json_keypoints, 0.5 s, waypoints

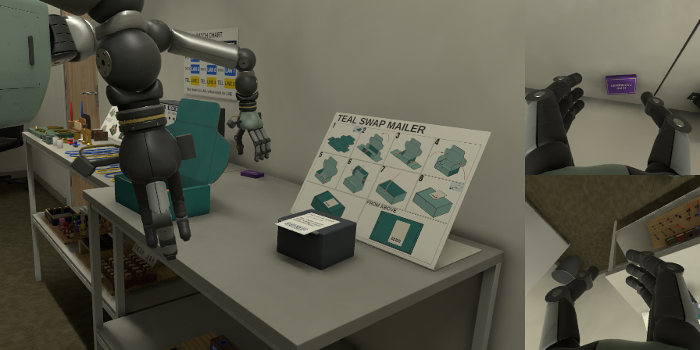R 550 -299 144, 21 0 -98, -33 94 -7, 40, tips 0 -30 145, 23 28 146, 0 28 146, -23 27 146. L 526 667 91, 8 10 -99, -78 63 0, 87, tips 0 53 145, 23 -52 147, 0 -52 147, -23 -52 147. Base. Camera 731 -851 367, -10 97 -22, 99 12 4
{"right": {"points": [525.2, -299.4, 261.8, 559.9, -327.6, 146.4, 539.7, -270.9, 142.2], "thumb": [0.0, -30.1, 145.3], "index": [23.0, 27.8, 146.2], "middle": [0.0, 27.9, 146.4], "ring": [-23.0, 27.4, 146.5]}, "left": {"points": [515.6, 655.6, 209.8, 484.1, 701.2, 90.7, 567.1, 633.6, 91.0], "thumb": [0.0, 53.1, 145.3], "index": [23.0, -51.7, 146.9], "middle": [0.0, -51.6, 146.6], "ring": [-23.0, -51.7, 146.7]}, "base": [0.0, 0.0, 0.000]}

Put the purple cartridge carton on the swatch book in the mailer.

{"right": {"points": [525.1, -299.6, 261.8, 559.8, -327.7, 146.5, 539.7, -271.1, 142.3], "thumb": [0.0, -30.0, 145.4], "index": [23.0, 27.2, 146.5], "middle": [0.0, 28.1, 146.3], "ring": [-23.0, 27.3, 146.9]}, "left": {"points": [515.5, 696.0, 168.4, 478.2, 736.3, 49.0, 569.9, 680.5, 49.8], "thumb": [0.0, 53.5, 145.2], "index": [23.0, -51.5, 146.9], "middle": [0.0, -51.4, 146.6]}}
